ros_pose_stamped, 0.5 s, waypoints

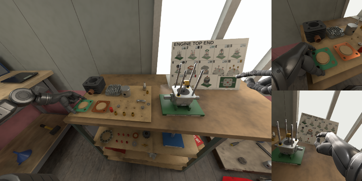R 527 -191 181, 29 48 -82, 92 9 38, 0, tips 33 78 94, 29 110 121, 5 40 64, -10 38 59, -22 37 55. L 343 522 27, 16 -52 -84, -96 -29 0, 62, tips 15 5 124, 15 -100 126, 6 -43 70, -10 -40 62, -21 -39 56. Base. Head 25 30. Camera 165 39 411, 68 36 -63, 41 -91 -8
right_pose: {position: {x: 0.5270, y: -0.1908, z: 0.1812}, orientation: {x: -0.607, y: -0.737, z: -0.294, w: 0.042}}
right_gripper: {position: 0.0000}
right_thumb: {thumb_x: 0.0326, thumb_y: 0.0778, thumb_z: 0.0944}
right_index: {index_x: 0.0292, index_y: 0.1097, index_z: 0.1211}
right_middle: {middle_x: 0.0053, middle_y: 0.0398, middle_z: 0.0644}
right_ring: {ring_x: -0.0098, ring_y: 0.0380, ring_z: 0.0589}
right_little: {little_x: -0.0220, little_y: 0.0370, little_z: 0.0550}
left_pose: {position: {x: 0.3431, y: 0.5220, z: 0.0271}, orientation: {x: 0.770, y: -0.571, z: 0.230, w: 0.168}}
left_gripper: {position: 0.0616}
left_thumb: {thumb_x: 0.0154, thumb_y: 0.0051, thumb_z: 0.1243}
left_index: {index_x: 0.0152, index_y: -0.0995, index_z: 0.1257}
left_middle: {middle_x: 0.0064, middle_y: -0.0435, middle_z: 0.0698}
left_ring: {ring_x: -0.0100, ring_y: -0.0404, ring_z: 0.0620}
left_little: {little_x: -0.0212, little_y: -0.0395, little_z: 0.0562}
base: {forward: 0.0000, left: 0.0000, turn_left: 0.000}
head: {pan: 0.435, tilt: 0.525}

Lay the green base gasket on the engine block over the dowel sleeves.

right_pose: {position: {x: 0.5271, y: -0.1906, z: 0.1812}, orientation: {x: -0.607, y: -0.737, z: -0.293, w: 0.043}}
right_thumb: {thumb_x: 0.0325, thumb_y: 0.0784, thumb_z: 0.0941}
right_index: {index_x: 0.0292, index_y: 0.1095, index_z: 0.1212}
right_middle: {middle_x: 0.0054, middle_y: 0.0398, middle_z: 0.0643}
right_ring: {ring_x: -0.0099, ring_y: 0.0373, ring_z: 0.0588}
right_little: {little_x: -0.0215, little_y: 0.0372, little_z: 0.0552}
left_pose: {position: {x: 0.3443, y: 0.5201, z: 0.0524}, orientation: {x: 0.770, y: -0.571, z: 0.230, w: 0.168}}
left_gripper: {position: 0.0460}
left_thumb: {thumb_x: 0.0154, thumb_y: -0.0023, thumb_z: 0.1253}
left_index: {index_x: 0.0152, index_y: -0.0930, index_z: 0.1267}
left_middle: {middle_x: 0.0064, middle_y: -0.0440, middle_z: 0.0661}
left_ring: {ring_x: -0.0100, ring_y: -0.0419, ring_z: 0.0594}
left_little: {little_x: -0.0213, little_y: -0.0404, little_z: 0.0537}
base: {forward: 0.0000, left: 0.0001, turn_left: 0.000}
